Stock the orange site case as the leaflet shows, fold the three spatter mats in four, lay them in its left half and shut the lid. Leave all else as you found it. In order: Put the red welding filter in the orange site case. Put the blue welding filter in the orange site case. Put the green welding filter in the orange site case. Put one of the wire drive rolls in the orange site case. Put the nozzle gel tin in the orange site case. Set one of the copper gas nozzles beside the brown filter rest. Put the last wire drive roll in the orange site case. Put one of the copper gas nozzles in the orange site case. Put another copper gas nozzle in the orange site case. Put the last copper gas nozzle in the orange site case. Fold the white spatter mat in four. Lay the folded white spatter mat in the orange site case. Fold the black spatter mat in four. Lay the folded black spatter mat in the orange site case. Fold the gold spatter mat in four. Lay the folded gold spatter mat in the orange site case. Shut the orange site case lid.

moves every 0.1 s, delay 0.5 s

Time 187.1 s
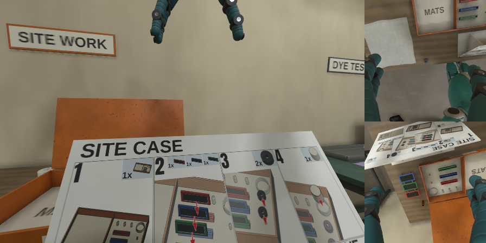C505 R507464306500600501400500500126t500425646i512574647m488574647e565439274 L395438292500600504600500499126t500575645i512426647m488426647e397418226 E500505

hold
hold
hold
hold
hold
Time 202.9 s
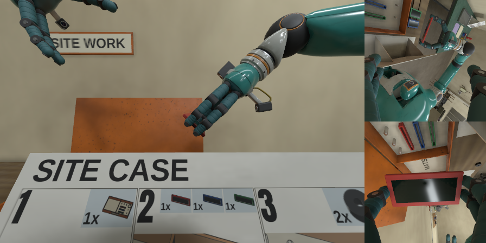C505 R509506316430571512483500402105t500438646i512560647m488560647e609477265 L451460310578563496562425523126t500575645i512426647m488426647e379463254 E500505

L526520506505506502500e515496510
L522518504505505502500e513497508
L518515503505504502500e511497507
L515514502503504502500e509497506
L512511502502503502500e508498505
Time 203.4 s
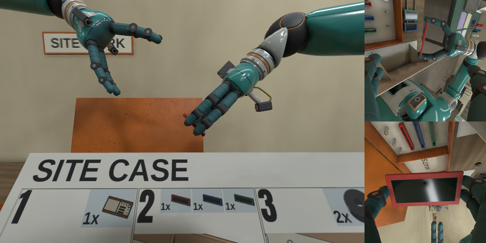C505 R509506316430571512483500402105t500438646i512560647m488560647e609477265 L474475318574566489567426502126t500575645i512426647m488426647e390461264 E500505

L508507502502502501500e505499503
L504502501
L502502500501500500500
hold
hold
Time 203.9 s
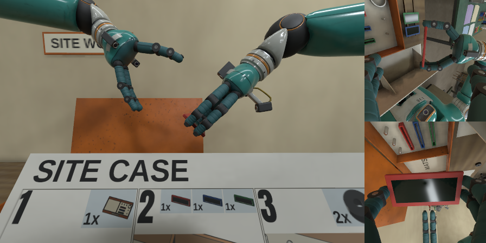C505 R509506316430571512483500402105t500438646i512560647m488560647e609477265 L484484319571569487569428491126t500575645i512426647m488426647e397459269 E500505

L500501500t500498500i500502500m500502500
L501502499t500495502i500504502m500504502
L503503499t500497500i500503500m500503500
L504503499t500494502i500505501m500505501
L504504500t500484504i500513503m500513503
L504504500t500498499i500503499m500503499
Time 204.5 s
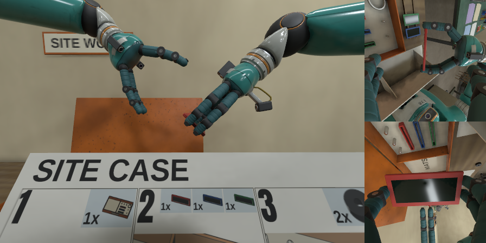C505 R509506316430571512483500402105t500438646i512560647m488560647e609477265 L487485320570570488569429488126t500575645i512426647m488426647e398459270 E500505

L504504499t500501497i500501498m500501498
L503504499t500501497i500502498m500502498
L503504499i500502499m500502499
L504504499t500494500i500504500m500504500
L504504499500500501500i500504500m500504500
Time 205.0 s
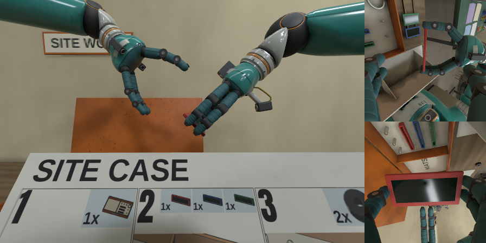C505 R509506316430571512483500402105t500438646i512560647m488560647e609477265 L488487320570571488569429488116t500566648i512433648m488433648e399460270 E500505

L504504500t500493500i500508500m500508500
L504504500500500500500t500497501i500504501m500504501
L503504500t500487501i500510501m500510501
L503504499t500498499i500504499m500504499
L504504499t500493499i500506499m500506499
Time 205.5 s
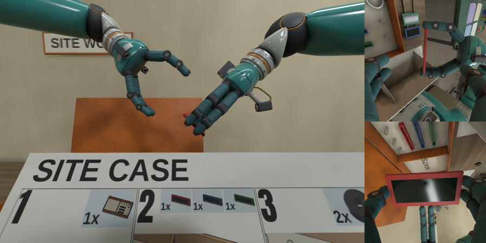C505 R509506316430571512483500402105t500438646i512560647m488560647e609477265 L490489319570570488569429488107t500562646i512439647m488439647e399461271 E500505

L504504499t500495499
L504503499t500493500i500505500m500505500
L504503499t500493500i500505500m500505500
L504504499t500493500i500509500m500509500
L504504500t500494500i500505500m500505500
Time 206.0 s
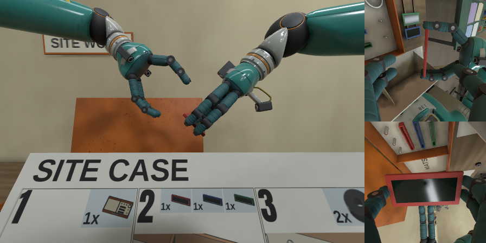C505 R509506316430571512483500402105t500438646i512560647m488560647e609477265 L492491319570571488570429488086t500551647i512449647m488449647e400461272 E500505

L503504500t500494500i500505500m500505500
L503504499i500505500m500505500
L504504499t500495500i500505500m500505500
L504503500t500495500i500505500m500505500
L503503500t500495500i500505500m500505500
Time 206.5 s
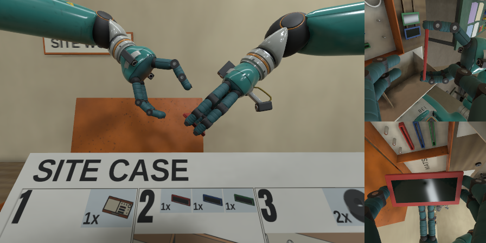C505 R509506316430571512483500402105t500438646i512560647m488560647e609477265 L494493318570571488570429488071t500543646i512456647m488456647e401462272 E500505

Li500505500m500505500
L501502499t500496499i500502500m500502500
Lt500490498i500507499m500507499
Lt500499500i500502500m500502500
Lt500502500
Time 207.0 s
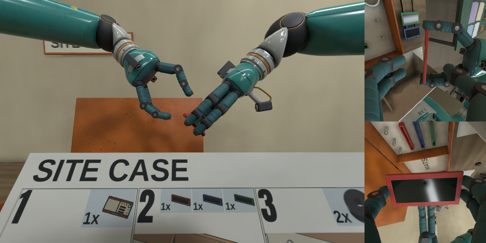C505 R509506316430571512483500402105t500438646i512560647m488560647e609477265 L496495318570571488570429488056t500536646i512463647m488463647e402463273 E500505

Lt500505501
Lt500502500i500501500m500501500
L501501500
L503502500t500497500i500503500m500503500
L505504499t500494499i500504499m500504499
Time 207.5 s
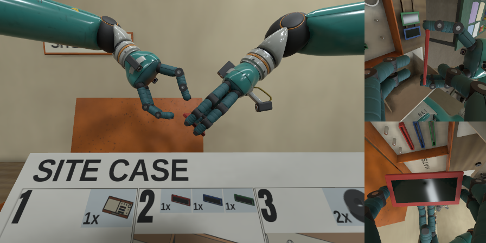C505 R509506316430571512483500402105t500438646i512560647m488560647e609477265 L497496318570571488570429488041t500527645i512470646m488470646e402463273 E500505

L506506499t500497500i500503500m500503500
L506506499t500496499i500504499m500504499
L506506499t500488497i500510498m500510498
L506506499t500499500i500501500m500501500
L506506499t500493498i500506499m500506499
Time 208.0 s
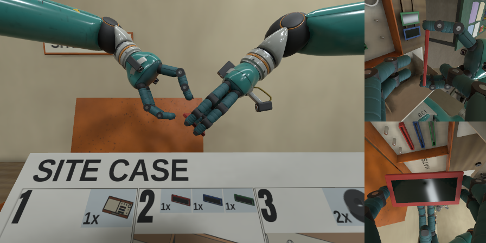C505 R509506316430571512483500402105t500438646i512560647m488560647e609477265 L497497318570571488570429488044t500531645i512470647m488470647e402464273 E500505

L506505499t500501502i500500501m500500501
L506505499t500497500i500502500m500502500
L505505499t500489497i500509498m500509498
L504505499t500498501i500503501m500503501
L503503499t500502501i500499501m500499501
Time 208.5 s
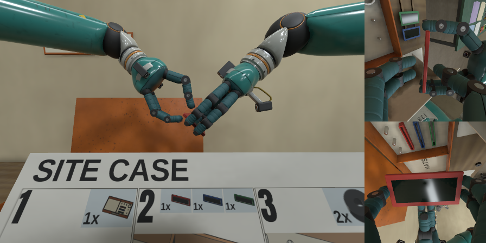C505 R509506316430571512483500402105t500438646i512560647m488560647e609477265 L501500317570571488570429488027t500522644i512477645m488477645e404465274 E500505

L503502500t500497500i500503500m500503500
Lt500502501i500499500m500499500
Lt500497499i500503499m500503499
Lt500504502i500499501m500499501
Li500499501m500499501
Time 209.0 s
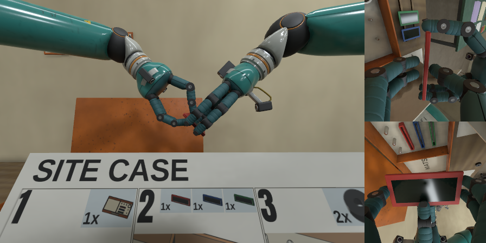C505 R509506316430571512483500402105t500438646i512560647m488560647e609477265 L504503317569571488570429488015t500516644i512483645m488483645e405466275 E500505

Lt500499501i500502501m500502501
Lt500496500i500504500m500504500
Lt500495500i500505500m500505500
Lt500495500i500505500m500505500
Lt500495500i500504500m500504500
Lt500495500i500505500m500505500
Lt500495500i500505500m500505500
Lt500501500i500505500m500502500
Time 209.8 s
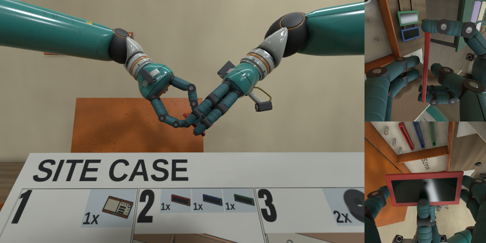C505 R509506316430571512483500402105t500438646i512560647m488560647e609477265 L504503317570571488570429488015t500516645i512484646m488484646e406467276 E500505

Lt500493496i500505497m500505497
Lt500484492i500510495m500511495
Lt500478488i500514492m500515492
hold
Li500515493m500515493
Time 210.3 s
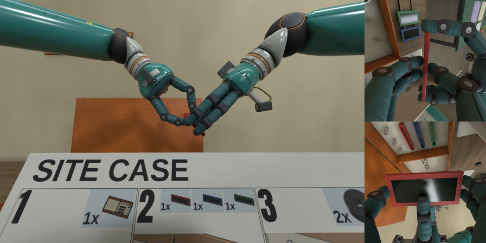C505 R509506316430571512483500402105t500438646i512560647m488560647e609477265 L504503317570571488570429488003t500510646i512490647m488490647e406467276 E500505

hold
hold
Rt500505501i500496501m500495501
Rt500499500i500500501m500500501
Rt500499500i500502500m500502500
Rt500497500i500503500m500503500
